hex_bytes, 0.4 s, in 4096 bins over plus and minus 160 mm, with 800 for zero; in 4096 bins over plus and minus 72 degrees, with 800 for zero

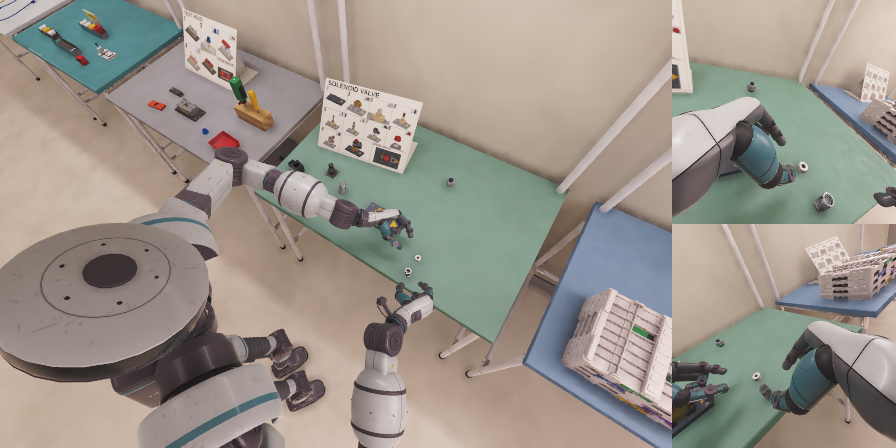R 158 1062 335, -1 64 77, 100 0 1, 27, tips 22 24 153, 22 88 154, 9 55 93. L 149 1074 516, 55 65 -52, -69 0 -72, 23, tips 21 -28 153, 22 -89 155, 9 -54 92. Base. Camera 1996, -8 87 48, 100 9 0

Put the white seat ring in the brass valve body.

7FC7FF802800800800CAE8017EB8017FC83B8047F17FF7FD80F80185E800800800CD7800800800800800800800800800800800800
